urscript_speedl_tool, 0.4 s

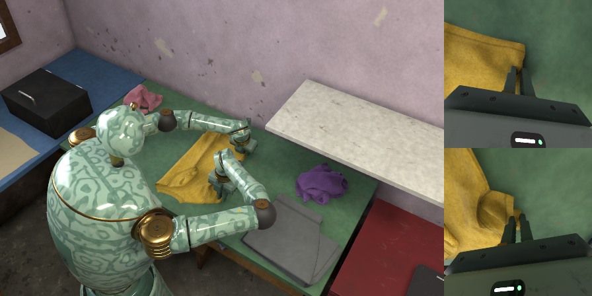R -4 1278 960, -6 100 -4, 83 2 -56, 10. L 102 1279 1207, 17 94 30, 84 2 -55, 10. Base. Camera 1296, 0 72 69, 100 0 0

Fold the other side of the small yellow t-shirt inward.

speedl(in_tool([0.000, 0.000, 0.000, 0.00, 0.00, 0.00]), a=5) # right
rq_move(232) # right
speedl(in_tool([0.000, 0.000, -0.001, 0.00, 0.01, 0.01]), a=5) # left
rq_move(226) # left
set_base([0.000, 0.000, 0.000])
